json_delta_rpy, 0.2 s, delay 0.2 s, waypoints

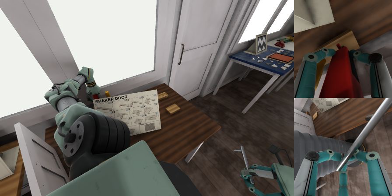R 423 -24 245, -43 57 -70, 47 -53 -71, 7, tips 0 -12 132, 10 6 132, -9 6 132. L 74 807 140, 0 0 -100, -100 3 0, 41, tips 0 26 145, 26 -15 145, -26 -14 145. Base. Head 58 42. Camera 68 75 735, 39 63 -67, 85 -53 0

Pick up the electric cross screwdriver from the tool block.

{"right": {"position": {"x": 0.0, "y": 0.4, "z": -0.1}, "rotation": {"roll": 0.1, "pitch": -0.1, "yaw": 0.0}, "grip": 0.00, "thumb": {"thumb_x": 0.0, "thumb_y": 10.2, "thumb_z": -6.2}, "index": {"index_x": -19.9, "index_y": -12.0, "index_z": -20.0}, "middle": {"middle_x": 17.8, "middle_y": -6.4, "middle_z": -15.0}}, "left": {"position": {"x": 0.0, "y": 0.0, "z": 40.0}, "rotation": {"roll": -0.3, "pitch": 0.1, "yaw": 0.0}, "grip": 0.18, "thumb": {"thumb_x": 0.0, "thumb_y": -20.5, "thumb_z": -9.6}, "index": {"index_x": -27.8, "index_y": 14.9, "index_z": -14.1}, "middle": {"middle_x": 28.0, "middle_y": 13.0, "middle_z": -14.0}}, "base": {"forward": -0.3, "left": 0.4, "turn_left": 0.0}}
